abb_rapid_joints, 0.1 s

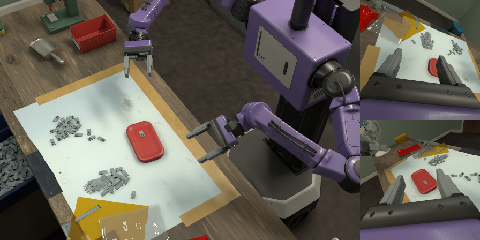R joints 116 81 56 111 -2 -36 110, 547 -225 179, 49 84 -23, 85 -52 -9, 69. L joints 61 61 121 134 10 76 57, 549 148 171, 86 -23 -45, -11 -95 29, 76. Torso joints 597. Camera 1083 870 1383, -35 -53 -77, -85 53 1
T_ROB_R: MoveAbsJ [116.0,81.4,56.4,110.5,-1.5,-36.3,110.2], vmax, fine, tool0;
T_ROB_R: g_MoveTo 69.0;
T_ROB_L: MoveAbsJ [60.5,61.5,120.7,133.5,9.6,75.5,57.1], vmax, fine, tool0;
T_ROB_L: g_MoveTo 76.0;
Set_torso [597.1];

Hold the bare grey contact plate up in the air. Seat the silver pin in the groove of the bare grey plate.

T_ROB_R: MoveAbsJ [113.7,77.2,56.6,107.7,1.2,-37.5,106.7], vmax, fine, tool0;
T_ROB_R: g_MoveTo 66.0;
T_ROB_L: MoveAbsJ [65.0,51.5,116.8,128.2,4.8,90.8,59.8], vmax, fine, tool0;
T_ROB_L: g_MoveTo 72.0;
